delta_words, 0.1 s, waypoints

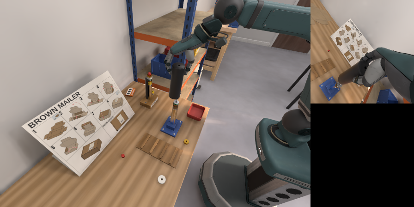R 97 285 482, 0 100 0, -98 0 19, 41, tips 15 18 124, 26 73 126, 7 74 125. Base. Camera 1440, 2 70 72, 100 -3 0

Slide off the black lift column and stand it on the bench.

R left 50 down 47 near 6 cw 1 close 15t505546481i496474492m498475491 B500500500
